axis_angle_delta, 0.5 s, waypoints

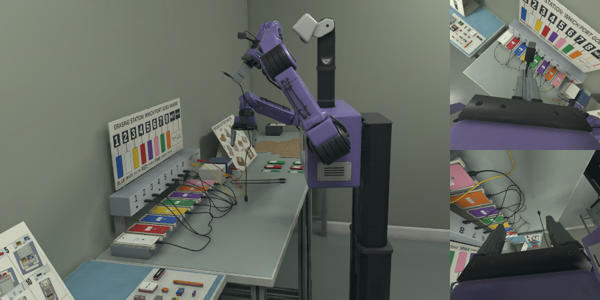R 361 -330 241, 12 56 -82, -98 21 0, 84. L 359 -90 542, 61 20 -77, 31 -95 0, 2. Base. Camera 261 1574 691, 9 -97 -24, -100 -8 -5

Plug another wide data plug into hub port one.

right position: 0.0 0.0 0.0
left position: -2.4 0.6 -6.4; rotation: -0.07 0.19 0.98 2.4; gripper: 0.0
base: 0.0 0.0 0.0
